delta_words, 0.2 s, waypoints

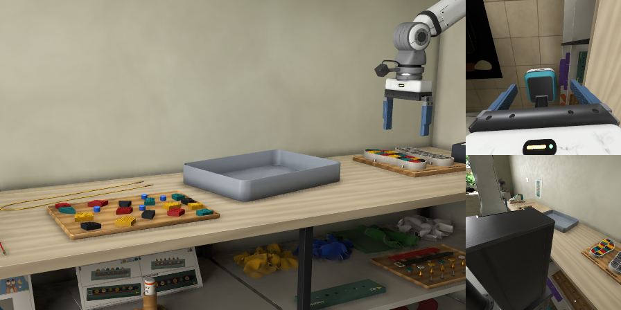R 434 207 1468, 0 100 0, -52 0 85, 110. Base. Camera 492, 0 19 98, 100 -1 0

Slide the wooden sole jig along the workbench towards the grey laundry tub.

R right 13 down 10 away 60 B500500500
